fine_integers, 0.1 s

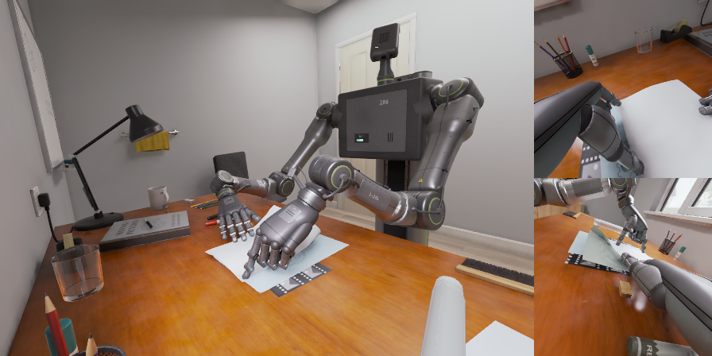R 703 -125 714, -12 34 -93, 43 86 26, 34, tips 66 124 89, 31 167 120, 5 183 121, -21 172 116, -47 146 101. L 799 131 766, 1 -34 -94, -100 -4 1, 82, tips 17 13 147, 18 -121 149, 7 -52 88, -12 -48 79, -25 -47 71. Camera 1100 558 1057, -58 -80 -18, -80 59 -7
70290,-12455,71373,-6206,-28436,-4667,3371,6577,12354,8883,3104,16730,11977,501,18281,12099,-2103,17208,11602,-4735,14629,10124,79862,13134,76569,20770,-19871,3605,8157,1711,1297,14664,1819,-12117,14876,742,-5162,8844,-1216,-4822,7856,-2499,-4653,7111

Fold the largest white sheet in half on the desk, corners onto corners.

70289,-12471,71254,-6207,-28391,-4567,3410,6584,12349,8886,3138,17047,11567,501,18270,12113,-2142,16974,11924,-4736,14623,10131,79858,13147,77459,20768,-19868,3593,8249,1756,1275,14690,1818,-12617,14676,707,-5135,8829,-1224,-4826,7848,-2516,-4650,7140
